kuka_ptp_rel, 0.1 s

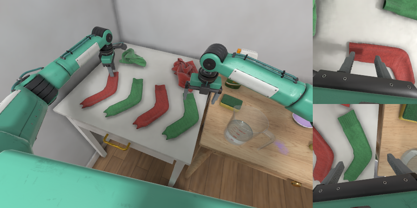R joints 73 27 -77 99 76 -97 69, 572 -80 875, 0 0 -100, 0 -100 0, 110. L joints 63 37 -54 60 62 -94 -61, 734 404 814, 0 0 -100, -97 -24 0, 50. Torso joints 586. Base. Head 12 52. Camera 130 17 1370, 60 13 -79, 21 -98 0

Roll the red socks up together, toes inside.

L: PTP_REL {A1 -0.25, A2 -0.21, A3 -0.04, A4 -0.88, A5 -0.16, A6 0.68, A7 -0.59}
